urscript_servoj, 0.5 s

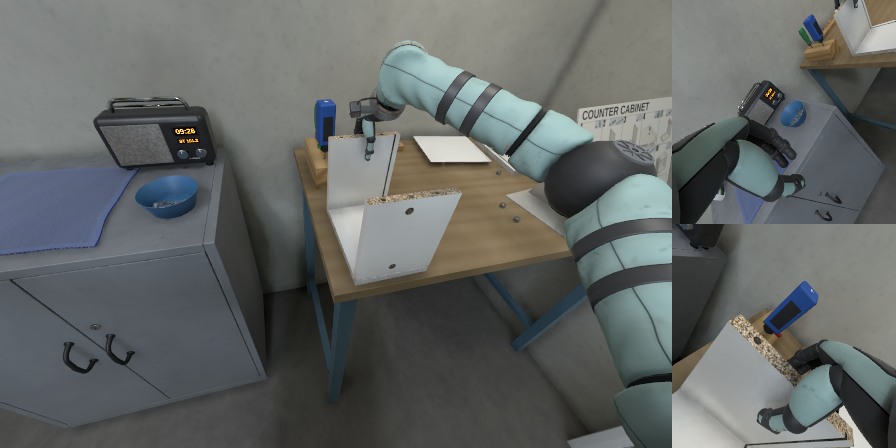R joints 97 56 -65 70 97 -84 61, 693 -225 168, 0 0 -100, 100 1 0, 40, tips 13 13 104, 17 65 105, 3 66 105. L joints 89 112 -39 118 141 -95 53, 401 328 303, 0 0 -100, -97 26 0, 18, tips 13 -24 104, 20 -54 105, 5 -54 105. Torso joints 197. Base. Head -14 32. Camera 177 -21 442, 71 -21 -68, -24 -97 5
servoj([1.6971, 0.9719, -1.1357, 1.2161, 1.6865, -1.4701, 1.0720]) # right
rq_move(128) # right
set_thumb([0.013, 0.013, 0.104]) # right
set_index([0.017, 0.065, 0.105]) # right
set_middle([0.003, 0.066, 0.105]) # right
servoj([1.5591, 1.9595, -0.6894, 2.0679, 2.4611, -1.6646, 0.9247]) # left
rq_move(199) # left
set_thumb([0.013, -0.024, 0.104]) # left
set_index([0.020, -0.054, 0.105]) # left
set_middle([0.005, -0.054, 0.105]) # left
set_torso([0.197])
set_base([0.000, 0.000, 0.0000])
set_head([-0.2448, 0.5629])

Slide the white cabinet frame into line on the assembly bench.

servoj([1.7863, 0.9537, -1.1112, 1.1321, 1.7658, -1.5725, 1.0466]) # right
set_thumb([0.013, 0.012, 0.104]) # right
set_index([0.017, 0.066, 0.105]) # right
rq_move(200) # left
set_middle([0.005, -0.054, 0.106]) # left
set_base([0.000, 0.000, 0.0003])
